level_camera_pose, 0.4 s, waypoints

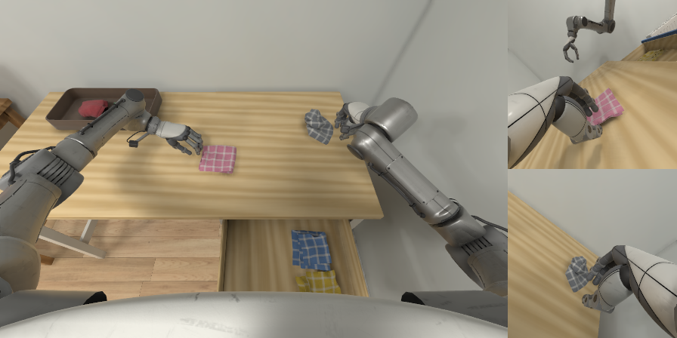R 288 516 499, 0 98 18, 0 -18 98, 28, tips 15 29 134, 25 73 135, 7 73 136, -11 73 132. L -233 650 518, 39 92 -4, -92 39 8, 26, tips 15 -29 134, 25 -72 135, 7 -71 135, -11 -72 132. Base. Head 0 56. Camera 1519, 0 83 56, 100 0 0
R572629375500598518500482598028t500500500i500500500m500500500r500500500 L442662379539592496408539508026t500500500i500500500m500500500r500500500 B500500500 E500500

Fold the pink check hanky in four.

L443655379531595497405531509026t500501500r500499500
